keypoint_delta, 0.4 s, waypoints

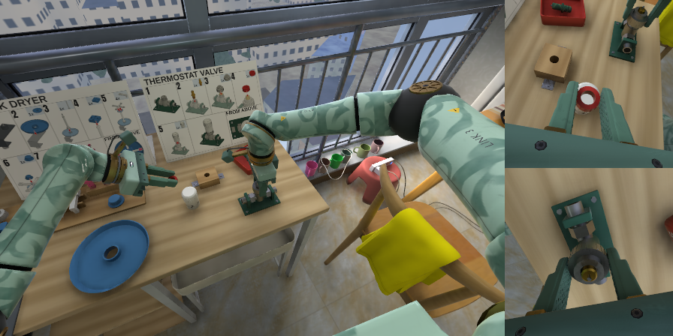R 22 513 396, 1 100 1, -30 -1 95, 41. L -222 454 376, 69 64 33, 43 0 -90, 25. Camera 595, 0 74 67, 100 0 0

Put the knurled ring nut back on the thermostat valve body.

R499502500455499516546499486 L500500500489500523511500478
